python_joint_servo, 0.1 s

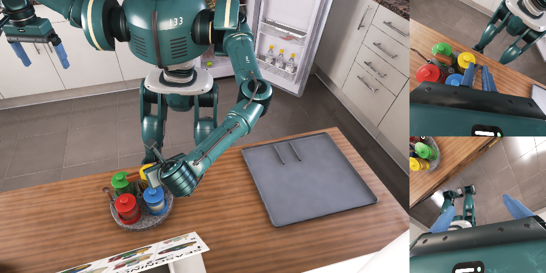R joints -4 120 34 123 -49 95 -135, 298 -292 376, 0 0 -100, 0 -100 0, 110. L joints 81 18 -86 53 129 -102 -105, 476 64 176, -62 -43 -66, -59 81 2, 18. Torso joints 406. Base. Camera 908 258 785, -67 -10 -73, -13 99 -2
right.servo_j([-0.064, 2.093, 0.592, 2.149, -0.858, 1.659, -2.352])
right.gripper.move(0.110)
left.servo_j([1.414, 0.322, -1.495, 0.928, 2.247, -1.786, -1.836])
left.gripper.move(0.018)
torso.move(0.406)
base.move(0.000, 0.000, 0.000)

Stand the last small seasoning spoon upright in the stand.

left.servo_j([1.387, 0.313, -1.497, 0.908, 2.226, -1.775, -1.862])
left.gripper.move(0.000)
